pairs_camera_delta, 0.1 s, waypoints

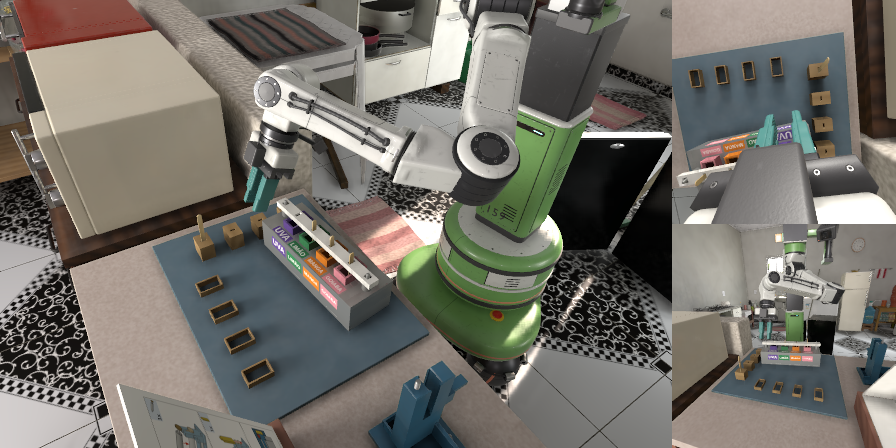R -151 -44 878, -35 83 43, -58 -55 60, 24. Base. Camera 724, 3 -75 -66

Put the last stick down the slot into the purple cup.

position x=-100 y=-1 z=+12 rotation rx=-0.8 ry=+0.6 rz=+1.6 | base forward=+0 left=+0 turn_left=+0.0
